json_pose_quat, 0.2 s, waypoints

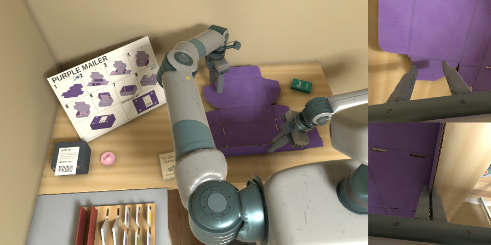R 439 -48 42, 1 42 -91, -100 -1 -1, 3. L 758 124 67, -7 -3 -100, -95 -32 7, 60. Base. Camera -111 297 1081, 56 -2 -83, -8 -100 -3
{"right": {"position": [0.439, -0.048, 0.042], "rotation": [0.155, -0.693, 0.688, 0.149], "gripper": 0.003}, "left": {"position": [0.758, 0.124, 0.067], "rotation": [0.030, 0.811, -0.583, -0.019], "gripper": 0.060}, "base": [0.000, 0.000, 0.000]}

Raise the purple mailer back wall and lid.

{"right": {"position": [0.438, -0.049, 0.040], "rotation": [0.153, -0.692, 0.689, 0.153], "gripper": 0.000}, "left": {"position": [0.780, 0.126, 0.055], "rotation": [0.026, 0.812, -0.583, -0.020]}}
